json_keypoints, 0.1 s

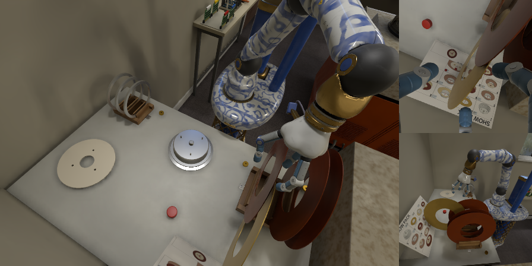R 536 212 411, 26 -7 -96, 11 99 -4, 74, tips 0 -45 146, 39 22 147, -39 23 147. Base. Camera 796 105 810, -53 -20 -82, -46 88 8
{"arm": {"points": [503.9, 219.9, 526.6, 530.6, 165.2, 413.1, 540.7, 258.2, 409.3], "thumb": [0.0, -45.1, 146.5], "index": [38.5, 22.1, 146.8], "middle": [-38.8, 22.5, 146.7]}, "base": [0.0, 0.0, 0.000]}

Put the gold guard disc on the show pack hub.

{"arm": {"points": [504.0, 219.4, 526.6, 530.7, 164.5, 413.1, 540.8, 257.9, 409.2], "thumb": [0.0, -44.9, 146.3], "index": [38.8, 22.2, 146.9], "middle": [-38.6, 22.1, 146.7]}, "base": [28.6, 16.6, 0.002]}
